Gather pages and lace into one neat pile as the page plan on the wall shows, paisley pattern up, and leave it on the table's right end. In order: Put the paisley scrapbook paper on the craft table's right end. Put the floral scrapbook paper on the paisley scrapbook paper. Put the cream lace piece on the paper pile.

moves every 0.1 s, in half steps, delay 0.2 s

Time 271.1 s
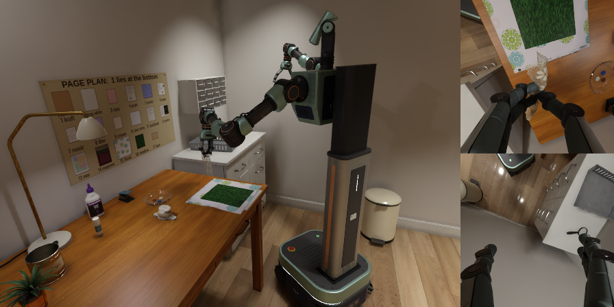C519 R598528744484599502401484495126t500425646i512574647m488574647e639501675 L458613586488598488430483431000t500506647i512494648m488493648e500568525

B476478571
B478479568
B481482559
B486487544
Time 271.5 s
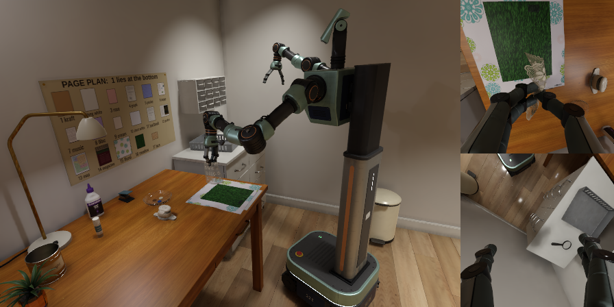C519 R577527731484599499404484476126t500425646i512574647m488574647e630501672 L470613549490598486444483419000t500506647i512494648m488493648e521568499

B491492527
hold
hold
hold
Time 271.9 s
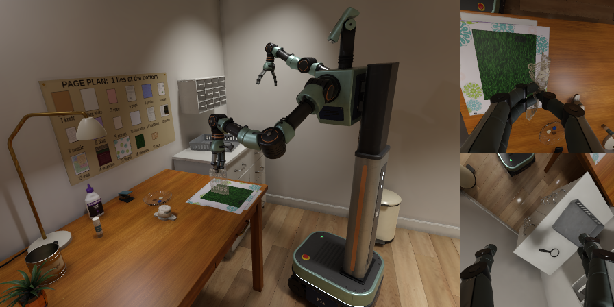C519 R565528722484599498407484466126t500425646i512574647m488574647e623501668 L479613529492599485454483413000t500506647i512494648m488493648e539568483

hold
hold
hold
hold
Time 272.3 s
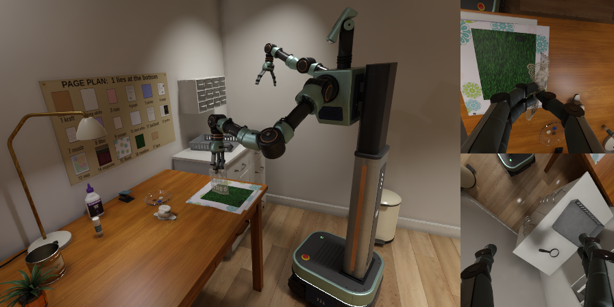C519 R564528722484599497407484466126t500425646i512574647m488574647e623501669 L478613530492598485454483413000t500506647i512494648m488493648e539568483

L503498500
hold
hold
hold
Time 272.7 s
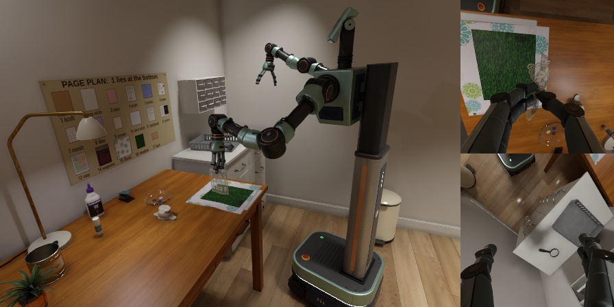C519 R564528722484599498407484466126t500425646i512574647m488574647e623501669 L478613530492598485454483413000t500506647i512494648m488493648e539568482

L503512497498496501500
L502528499498492501500
L504548505494488502500
L506558510488488505500
